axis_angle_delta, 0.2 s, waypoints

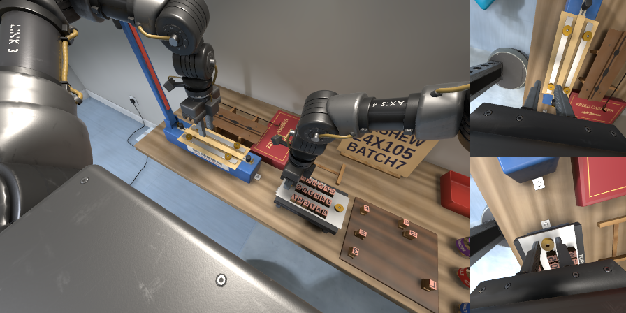R 472 46 81, 0 0 -100, 100 -5 0, 30. L 431 330 208, 0 0 -100, 100 -1 0, 27. Base. Camera 114 38 626, 52 31 -80, 51 -86 0

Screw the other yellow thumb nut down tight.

right position: 0.0 0.0 -0.3; rotation: 0.00 0.00 1.00 30.8
left position: 0.0 0.0 0.0
base: 0.0 0.0 0.0
